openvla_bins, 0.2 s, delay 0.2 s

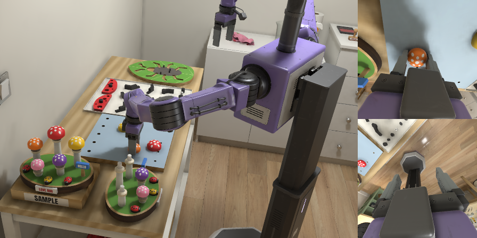R 190 -341 1789, -8 85 52, 61 -37 70, 94. L -175 110 1611, -8 85 52, 15 -51 85, 49. Camera 983, 8 -85 -52

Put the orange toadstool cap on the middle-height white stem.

128 128 128 128 128 128 255 139 123 96 127 131 130 105
